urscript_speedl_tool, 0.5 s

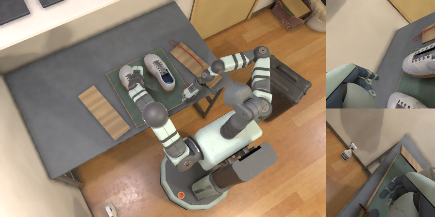R 235 1448 596, 1 100 0, -86 1 -50, 12, tips 14 22 90, 14 57 91, 5 36 63, -9 34 56. L -40 1289 650, -1 98 18, 3 18 -98, 61, tips 13 10 103, 13 -89 104, 5 -37 63, -8 -34 56. Base. Camera 2260, 6 94 35, 100 -6 0

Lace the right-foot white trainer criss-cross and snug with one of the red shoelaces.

speedl(in_tool([-0.005, 0.005, 0.033, 0.00, 0.00, -0.09]), a=5) # right
rq_move(228) # right
set_thumb([0.000, 0.004, 0.000]) # right
set_index([0.000, -0.004, 0.000]) # right
set_middle([0.000, 0.000, 0.000]) # right
set_ring([0.000, 0.000, -0.002]) # right
speedl(in_tool([0.000, 0.000, 0.000, 0.00, 0.00, 0.00]), a=5) # left
rq_move(63) # left
set_thumb([0.000, 0.000, 0.000]) # left
set_index([0.000, 0.000, 0.000]) # left
set_middle([0.000, 0.000, 0.000]) # left
set_ring([0.000, 0.000, 0.000]) # left
set_base([0.000, 0.000, 0.000])
